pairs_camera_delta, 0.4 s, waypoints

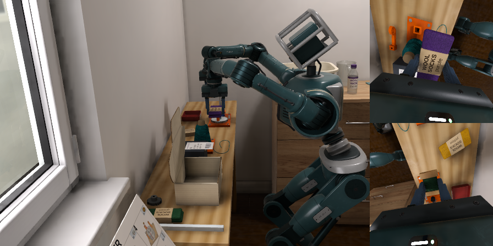R 134 -147 1953, 7 95 31, -99 2 15, 31. L 137 -51 1725, 7 94 32, 99 -2 -15, 55. Base. Camera 1484, -7 -95 -32

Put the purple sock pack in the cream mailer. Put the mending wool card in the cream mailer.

R: position x=+0 y=+0 z=+0 grip=-9 | L: position x=+0 y=+0 z=+0 grip=-9 | base forward=-4 left=+64 turn_left=-0.1
